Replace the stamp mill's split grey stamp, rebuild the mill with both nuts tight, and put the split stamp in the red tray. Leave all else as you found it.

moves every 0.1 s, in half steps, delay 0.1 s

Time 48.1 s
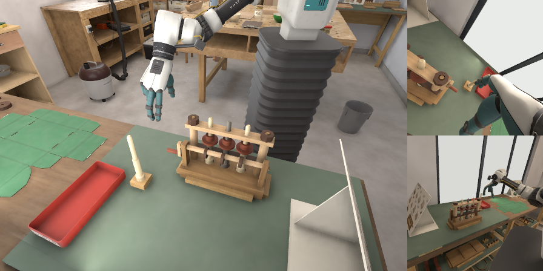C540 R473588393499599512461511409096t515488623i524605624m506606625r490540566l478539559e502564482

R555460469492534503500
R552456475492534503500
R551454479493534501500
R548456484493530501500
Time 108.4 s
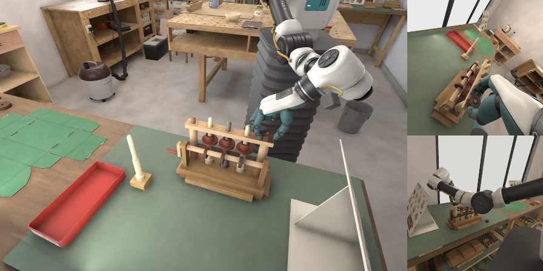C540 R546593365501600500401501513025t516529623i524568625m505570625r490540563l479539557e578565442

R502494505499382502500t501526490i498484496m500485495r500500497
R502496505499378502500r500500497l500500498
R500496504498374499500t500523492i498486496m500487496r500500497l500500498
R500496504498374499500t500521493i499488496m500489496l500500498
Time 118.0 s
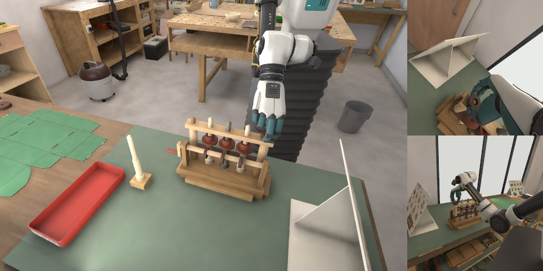C540 R546593366499600500518500402026t517527624i523567625m505568625r490541557l479540552e554581458

R497496501501378498500t498518495i500493498m501491497r499501499l500501499
R498496499501380498500t498517495l500501499
R498496499501390498500r500502499
R500494500501406498500t498514497i499495499m500493498
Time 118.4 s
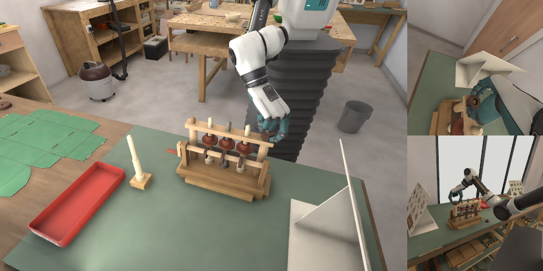C540 R545593366499600500579501438026t517526624i524567625m507568625r490541556l478541551e542570449

R500494500501440498500t499505499i499498500m499497499r501500500
R500496500501472498500t500499500i500501500m500501500r500499501
R500496500501496498500t500497500i500503500m500503500l500500501
R500496500503508499500t499496500i500505500m500505500
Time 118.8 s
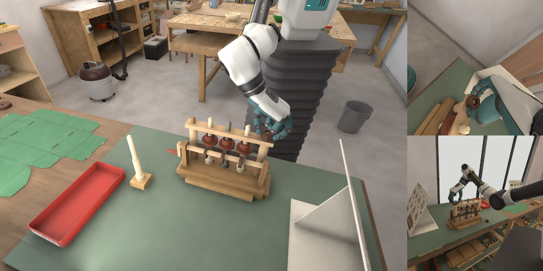C540 R545592366500600499595500470029t518525624i524568625m506569625r491542556l478542551e542564444

R501496503502536501500t498493500i500508500m500507500r499500503l500498504
R503496503502566501500t497494500i500505500m500504500r500499504l500499503
R504498506500594500500t498497500l501498505
R505496504500612500500r500499506l501499504
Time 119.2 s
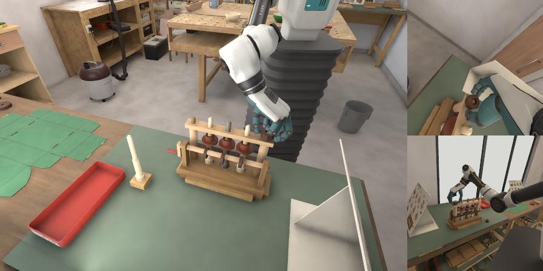C540 R545592365500600500582501442043t516518624i524575625m506575625r490541560l478540554e542572451

R505496504498618499500l501499504
R506496501498618499500r500500504l500500502
R504498500500618500500l500500502
R504498500502616501500r500500501
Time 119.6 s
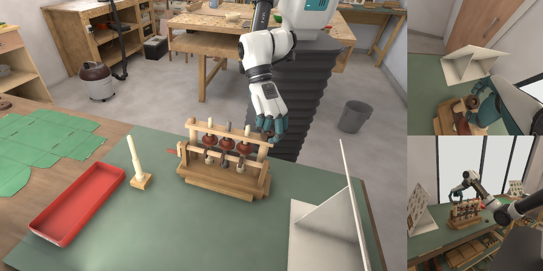C540 R545592366501600500516499401042t515518624i524575625m507575625r490540565l479539559e557582458

R504498502502618501500
R504498500501624503500
R504498500501626503500
R504496500503622503500
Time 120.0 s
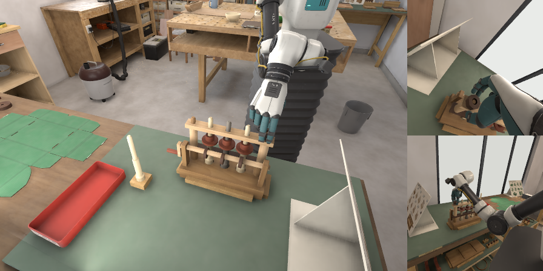C540 R545592366501600499437500422042t515518624i524575625m507575625r490540566l478539560e574579454

R503496499504620502500
R503496499502620501500
R503496499502614501500t500505500i500496500m500495500
R502494501501602503500
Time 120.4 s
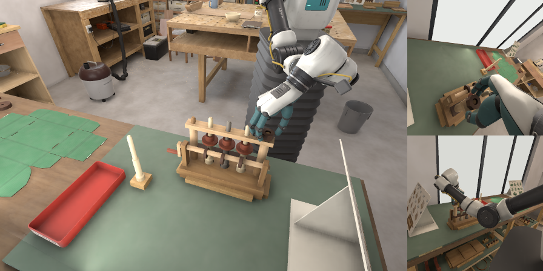C540 R546593365501600499400501494042t515518624i524575625m507575625r490540566l478539560e578565442

R501494503501580503500i500496500m500495500
R500494504500546500500t500504500i500496500m500501500
R501496503501516498500t500504500i500496500
R503496503i500496500
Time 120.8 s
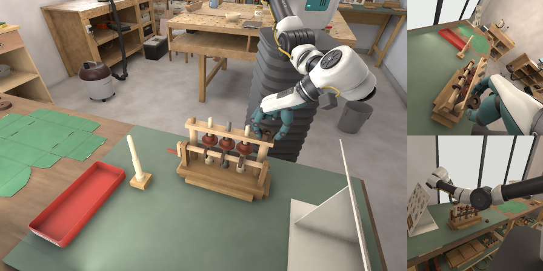C540 R545592365500600500408500539032t515524624i524570625m507572626r490540566l478539560e576555435

R503496503500500500500t500504499i499499500m500495499
Rt501513496i499494498m499490497r500500497l501500497
Rt501514496
Rt501516495i499492498m500492497r500500497
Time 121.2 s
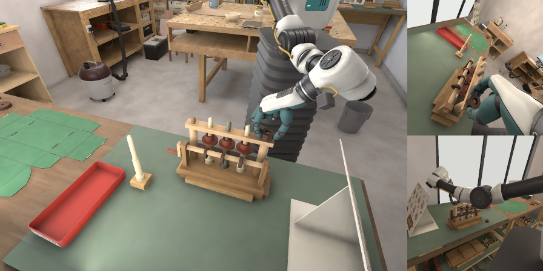C540 R545593365500600500408500539027t516527624i524568625m506570625r490540564l479539558e576554435

Rt501519494i498490498m500490497r500500497l501501497
R503496503500498500500t501521494m500489497r500500497
R503496503500474500500t501521493i498488497m499488496
R503496503500440500500r500500497l500500498
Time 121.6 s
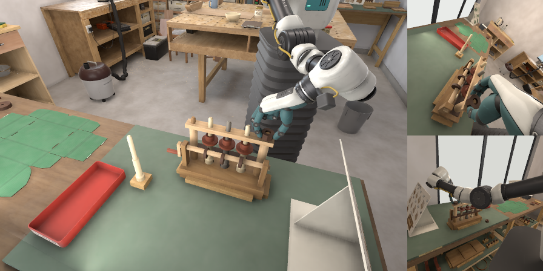C540 R545593365500600500406500534026t516528624i523568625m506570625r490540561l479540555e576556436

R503496503498410499500t501522493m500488496l500500498
R505496504497394501500t501524492i499487497m500487496r500501497l500500498
R503496503499382502500t501527490i499486496m500486495l500501498
R503496503499378502500t501525491i499487496m500487496
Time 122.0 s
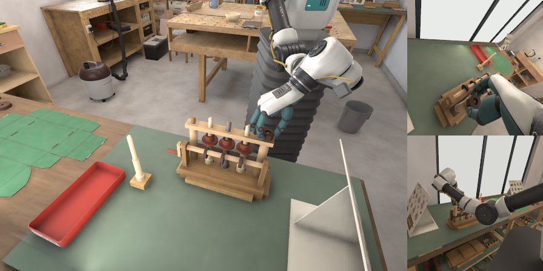C540 R546592365501600500406501467026t516528624i524567625m506569625r490541558l479540552e578573448

R500496504500376500500t500523492i498489496m500488496r499501499
R500496504499374502500t500521493i498490497m500489496l500501499
R500496504499372502500t500519494i498491498m500490497r500501499
R499496502499378502500t500518494i499492498m500491497r500501499
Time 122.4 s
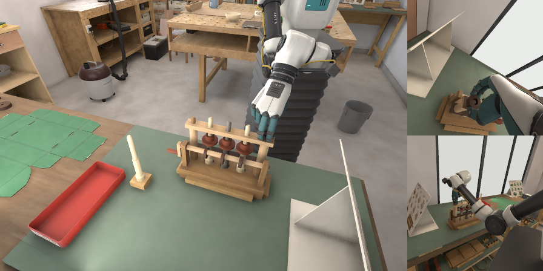C540 R546592366500600500463500407026t516527624i524567625m506569625r490542557l478541551e568582457

R499496502500380500500t500518495r500502499
R499496502501384498500t500518495m500492497
R499496502501382498500t500519494
R498496499501380498500
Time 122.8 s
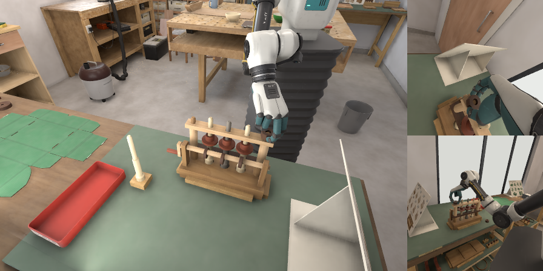C540 R545592366499600500543501410026t516527624i524567625m506569625r490543556l478542551e548579456

R498496499501382498500t500521494i499492498m500491497
R498496499501392498500t499523493i499491498
R501496498499414497500t499515496i499494498m500494498
R501496498501448498500t500503499i500498499m500498499
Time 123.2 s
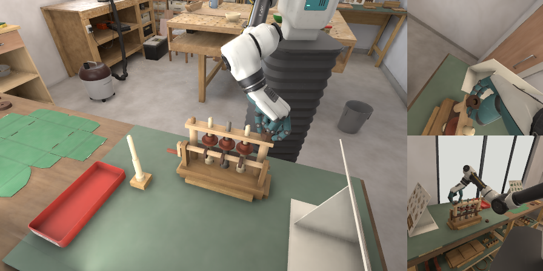C540 R545592366500600500592500461026t516527624i524567625m506569625r490543556l478542551e542566445

Rt500498500i500501500m500501500
R502496501500500500500t499496500i500503500m500504500
R501496503500516500500t498494500i499506500m500507500r500499501l500500501
R501496503502544501500t497494500i499507500m500505500r500498504l500499504
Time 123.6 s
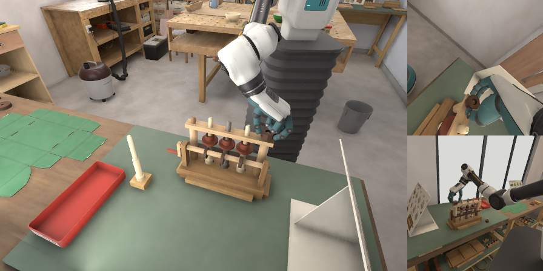C540 R545592365500600499594500466034t517522624i524570625m506572625r490543556l478542551e542565444

R503498503502574501500r500499503l500499503
R505496504500600500500t499498500r500498506l501498505
R505496504500614500500r500499504l500500503
R505496504498618499500r500500504l500500503
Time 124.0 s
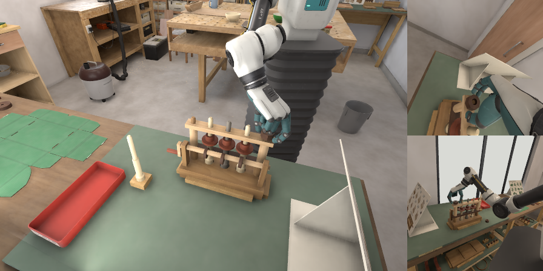C540 R545592366500600500557500418042t515518624i523575625m506575625r490540562l478540556e545576454

R505498502500618500500r500500503l500500502
R504498500500618500500
R504498500500618500500r500500502
R504498500502618501500r500500502l501500501
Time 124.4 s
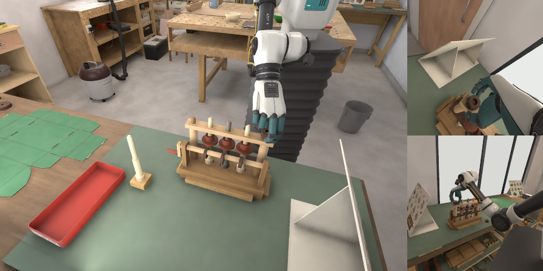C540 R545592366501600499480500402042t515518624i523575625m506575625r490541565l478540558e563582458

R503498499502624501500
R503496499503626503500
R504496500503624503500l500499501
R504496500503622503500
